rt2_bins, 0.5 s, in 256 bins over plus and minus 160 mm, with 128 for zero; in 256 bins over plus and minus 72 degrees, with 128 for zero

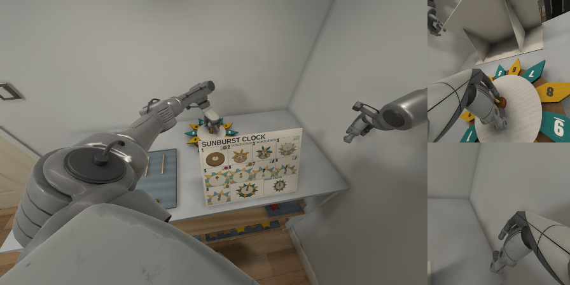R 761 -130 1111, 1 14 -99, 99 -10 0, 17, tips 16 28 122, 18 74 124, 7 47 80, -11 44 72. L 660 441 896, -1 0 -100, 9 100 0, 16, tips 16 -28 122, 18 -74 124, 7 -47 80, -11 -43 71. Base. Head 35 48. Camera 122 46 1547, 54 38 -75, 57 -82 0

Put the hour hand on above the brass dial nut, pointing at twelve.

0 128 128 128 128 128 128 214 128 128 128 128 128 128 128 128 128 128 128 128 127 127 129 128 128 128 213 128 128 128 128 128 128 128 128 128 128 128 128 128 128 128 128 128
